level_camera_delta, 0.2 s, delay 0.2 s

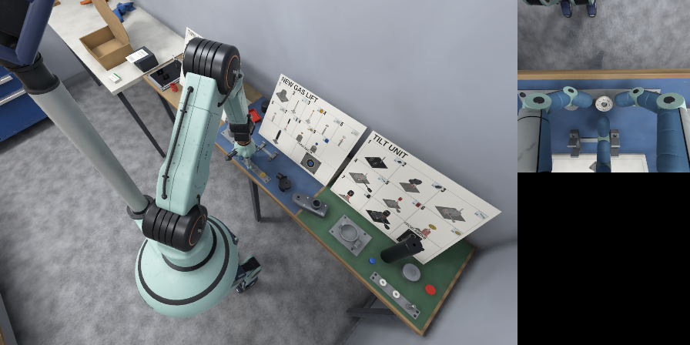R -92 912 578, 0 100 -1, -22 1 98, 34, tips 0 -25 132, 22 12 133, -21 12 132. Base. Camera 936, -4 87 49, 100 4 0

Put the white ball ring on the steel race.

R500508500500500500501t500499500i500500500m500500500
